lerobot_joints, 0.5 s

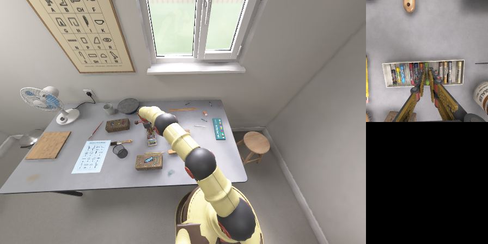R joints -35 63 18 47 0 52 115, 669 458 35, -1 0 -100, 98 18 0, 11. Torso joints 249. Base. Head -3 53. Camera 55 195 991, 60 -3 -80, -5 -100 1
{"j1.pos": -35.5, "j2.pos": 62.7, "j3.pos": 18.1, "j4.pos": 46.6, "j5.pos": 0.4, "j6.pos": 52.3, "j7.pos": 114.8, "grip.pos": 9, "t1.pos": 249.0, "forward.pos": 0.0, "left.pos": 0.0, "turn_left.pos": 0.0, "pan.pos": -2.9, "tilt.pos": 52.8}

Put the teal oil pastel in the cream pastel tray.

{"j1.pos": -35.0, "j2.pos": 61.1, "j3.pos": 18.6, "j4.pos": 47.9, "j5.pos": 0.4, "j6.pos": 52.3, "j7.pos": 114.3, "grip.pos": 11, "t1.pos": 249.0, "forward.pos": 0.0, "left.pos": 0.0, "turn_left.pos": 0.0, "pan.pos": -2.9, "tilt.pos": 52.8}
